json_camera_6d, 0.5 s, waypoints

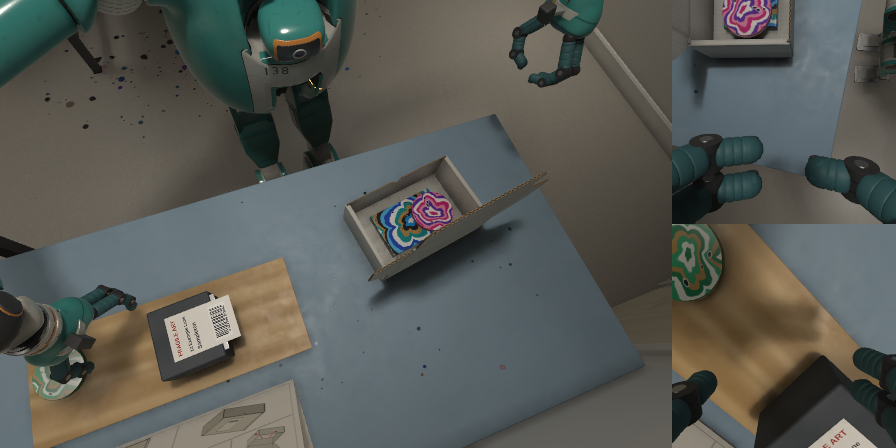R -370 176 579, -5 32 94, 36 -88 32, 89, tips 0 -54 145, 12 53 146, -12 53 146. L 346 -271 656, -19 55 81, -46 -78 42, 24, tips 0 21 130, 12 -20 131, -12 -20 130. Base. Camera 742, 4 -34 -94
{"right": {"position": [-0.370, 0.176, 0.579], "rotation": [-0.931, -0.358, 0.071, 0.361, -0.876, 0.321], "gripper": 0.089, "thumb": [0.000, -0.054, 0.145], "index": [0.012, 0.053, 0.146], "middle": [-0.012, 0.053, 0.146]}, "left": {"position": [0.346, -0.271, 0.656], "rotation": [-0.865, 0.296, -0.405, -0.462, -0.783, 0.417], "gripper": 0.024, "thumb": [0.000, 0.021, 0.130], "index": [0.012, -0.020, 0.131], "middle": [-0.012, -0.020, 0.130]}, "base": [0.000, 0.000, 0.000]}

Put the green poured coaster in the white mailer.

{"right": {"position": [-0.480, 0.227, 0.555], "rotation": [-0.915, -0.393, 0.086, 0.399, -0.857, 0.326], "gripper": 0.089, "thumb": [0.000, -0.053, 0.145], "index": [0.012, 0.053, 0.146], "middle": [-0.012, 0.053, 0.146]}, "left": {"position": [0.346, -0.271, 0.656], "rotation": [-0.865, 0.296, -0.404, -0.462, -0.783, 0.417], "gripper": 0.024, "thumb": [0.000, 0.021, 0.130], "index": [0.012, -0.020, 0.130], "middle": [-0.012, -0.020, 0.131]}, "base": [0.000, 0.000, 0.000]}
